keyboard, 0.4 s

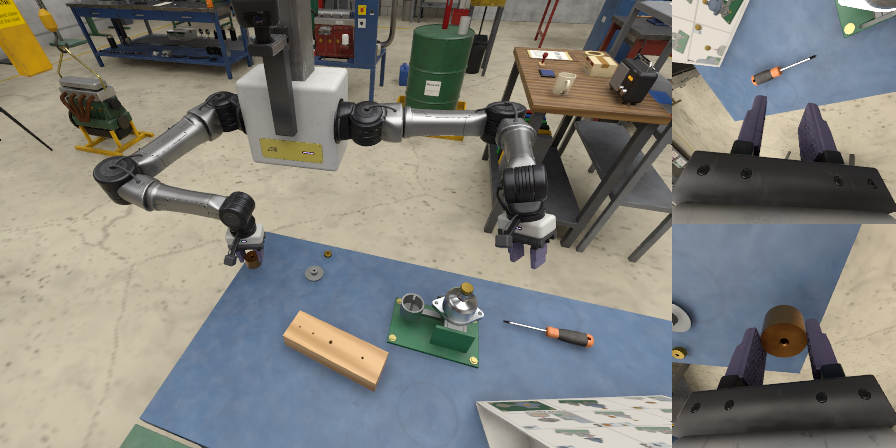R -263 690 602, 0 100 0, -100 0 -3, 44. L 411 539 450, 25 91 -34, -48 42 77, 36. Base. Camera 787, -2 69 73, 100 2 0

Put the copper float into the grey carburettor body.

R> r1 x3
